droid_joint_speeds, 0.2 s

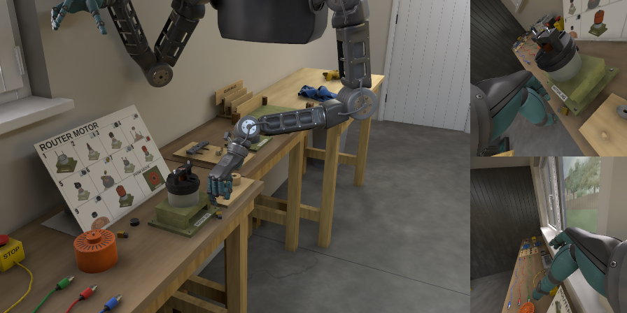R joints 2 27 31 142 45 -80 49, 468 -343 1401, 55 51 -66, 82 -50 29, 96, tips 15 -12 123, 21 106 124, 4 106 125, -13 107 122. L joints -8 14 -49 101 -26 -56 44, 351 10 906, 6 5 -100, -96 26 -4, 21, tips 15 -21 125, 15 -72 125, 6 -43 74, -10 -40 66. Torso joints 765. Base. Camera 1352 593 1548, -81 -43 -40, -47 88 -1

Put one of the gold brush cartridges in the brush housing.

[0.00, 0.00, 0.00, 0.00, 0.00, 0.00, 0.00, 0.00, 0.000, 0.000, 0.000, 0.000, 0.000, 0.000, 0.000, 0.000, 0.000, 0.000, 0.000, 0.000, 0.08, -0.22, -0.09, -0.22, -0.39, -0.49, 0.69, 0.78, 0.000, 0.000, 0.000, 0.000, 0.000, 0.000, 0.000, 0.000, 0.000, 0.000, 0.000, 0.000, 0.000, 0.000, 0.000, 0.00]
